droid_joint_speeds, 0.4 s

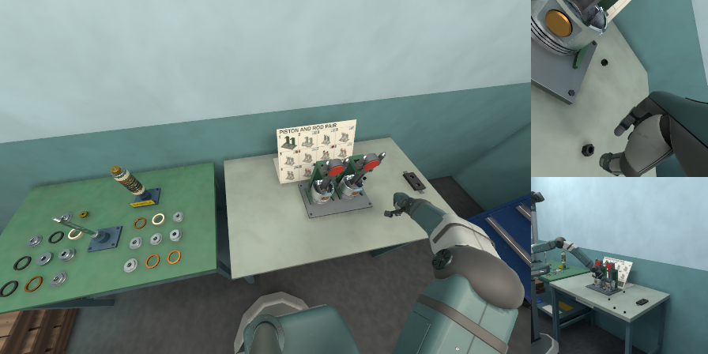R joints -41 64 69 6 -30, 616 471 81, 29 -15 -95, 44 90 -1, 18, tips 15 23 125, 15 70 125, 6 44 74. Torso joints 701. Base. Head 79 55. Camera -46 244 841, 11 56 -82, 98 -19 0

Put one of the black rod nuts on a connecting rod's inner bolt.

[0.03, 0.11, -0.15, 0.04, -0.01, 0.81, 0.000, 0.000, 0.000, 0.000, 0.000, 0.000, 0.000, 0.000, 0.000, 0.000, 0.000, 0.000, 0.000, 0.00, 0.00]
